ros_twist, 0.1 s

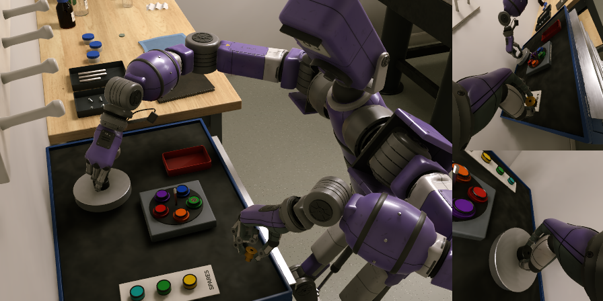R 653 -141 65, 27 -15 -95, 49 87 0, 18, tips 15 24 124, 16 70 125, 6 45 63, -11 42 56. L 403 222 108, 31 6 -95, -53 84 -12, 17, tips 15 -30 124, 23 -65 126, 6 -60 125, -10 -43 56. Base. Camera 665 862 888, -25 -75 -61, -95 32 -1

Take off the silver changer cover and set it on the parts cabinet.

right_twist: {linear: {x: 0.001, y: 0.000, z: -0.070}, angular: {x: 0.00, y: 0.00, z: 0.00}}
right_gripper: {position: 0.003}
right_thumb: {thumb_x: 0.000, thumb_y: 0.000, thumb_z: 0.000}
right_index: {index_x: 0.000, index_y: 0.000, index_z: 0.000}
right_middle: {middle_x: 0.000, middle_y: 0.000, middle_z: 0.000}
right_ring: {ring_x: -0.005, ring_y: 0.014, ring_z: -0.012}
left_twist: {linear: {x: 0.000, y: 0.000, z: 0.000}, angular: {x: 0.00, y: 0.00, z: 0.00}}
left_gripper: {position: 0.002}
left_thumb: {thumb_x: 0.000, thumb_y: 0.000, thumb_z: 0.000}
left_index: {index_x: 0.000, index_y: 0.000, index_z: 0.000}
left_middle: {middle_x: 0.000, middle_y: 0.000, middle_z: 0.000}
left_ring: {ring_x: 0.000, ring_y: 0.000, ring_z: 0.000}
cmd_vel: {linear: {x: 0.000, y: 0.000}, angular: {z: 0.00}}
